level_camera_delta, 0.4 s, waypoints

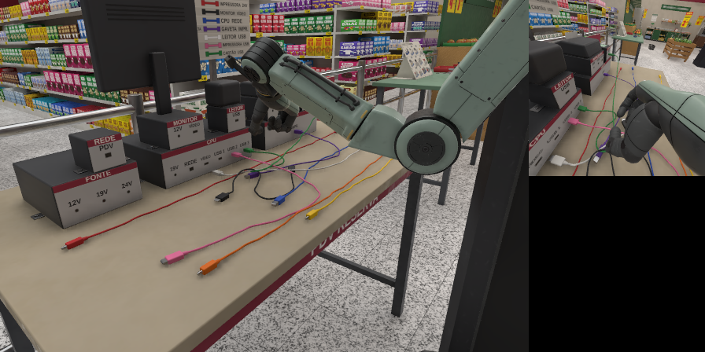R -6 237 902, -33 88 33, 70 -1 72, 12, tips 22 34 129, 23 78 130, 8 52 89, -14 48 80. Base. Camera 365, -1 37 93, 100 3 0

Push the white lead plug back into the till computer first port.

R498500498500500500501t500500500i500500500m500500500r500500500 B571500498
